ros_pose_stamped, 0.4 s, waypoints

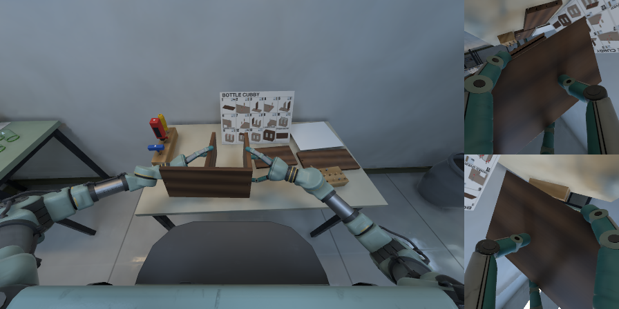R 500 -72 188, 46 88 -10, -86 47 20, 107, tips 0 -28 146, 76 22 144, -73 24 145. L 501 93 196, 39 -92 -8, 89 40 -21, 102, tips 0 37 151, 69 -15 148, -66 -19 149. Base. Head 0 49. Camera 104 1 686, 66 0 -76, 0 -100 0
right_pose: {position: {x: 0.4999, y: -0.0719, z: 0.1883}, orientation: {x: -0.321, y: 0.670, z: 0.403, w: 0.534}}
right_gripper: {position: 0.1069}
right_thumb: {thumb_x: 0.0000, thumb_y: -0.0278, thumb_z: 0.1459}
right_index: {index_x: 0.0761, index_y: 0.0220, index_z: 0.1445}
right_middle: {middle_x: -0.0735, middle_y: 0.0242, middle_z: 0.1449}
left_pose: {position: {x: 0.5012, y: 0.0931, z: 0.1964}, orientation: {x: 0.339, y: 0.653, z: -0.432, w: 0.522}}
left_gripper: {position: 0.1016}
left_thumb: {thumb_x: 0.0000, thumb_y: 0.0371, thumb_z: 0.1507}
left_index: {index_x: 0.0691, index_y: -0.0146, index_z: 0.1479}
left_middle: {middle_x: -0.0660, middle_y: -0.0189, middle_z: 0.1489}
base: {forward: 0.0000, left: 0.0000, turn_left: 0.000}
head: {pan: 0.001, tilt: 0.852}

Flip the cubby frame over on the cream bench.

right_pose: {position: {x: 0.4980, y: -0.0754, z: 0.1862}, orientation: {x: -0.234, y: 0.767, z: 0.431, w: 0.415}}
right_gripper: {position: 0.0921}
right_thumb: {thumb_x: 0.0000, thumb_y: -0.0268, thumb_z: 0.1457}
right_index: {index_x: 0.0164, index_y: 0.0096, index_z: 0.1456}
right_middle: {middle_x: -0.0196, middle_y: 0.0113, middle_z: 0.1455}
left_pose: {position: {x: 0.5010, y: 0.0948, z: 0.1918}, orientation: {x: 0.253, y: 0.743, z: -0.471, w: 0.403}}
left_gripper: {position: 0.0866}
left_thumb: {thumb_x: 0.0000, thumb_y: 0.0361, thumb_z: 0.1505}
left_index: {index_x: 0.0078, index_y: -0.0039, index_z: 0.1437}
left_middle: {middle_x: -0.0092, middle_y: -0.0057, middle_z: 0.1443}
base: {forward: 0.0000, left: -0.0001, turn_left: 0.000}
